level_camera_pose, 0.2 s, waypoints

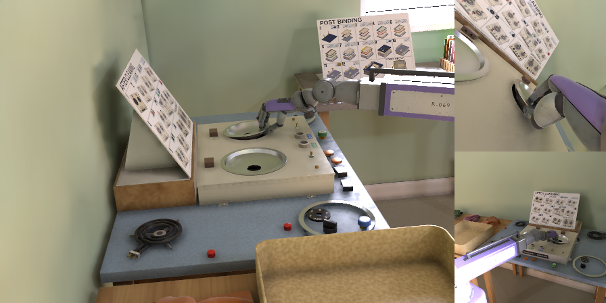R 72 588 1533, -40 89 20, -87 -44 21, 0, tips 17 44 119, 20 57 121, 5 53 122, -12 55 118, -27 55 107. Base. Camera 662, -3 39 92, 100 8 0
R518647633460589520413456521000t500500500i500500500m500500500r500500500l500500500 B500500500

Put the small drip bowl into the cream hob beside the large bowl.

R518647633460589521413456522000t499509496i500494498m500494497r500499500l500499500
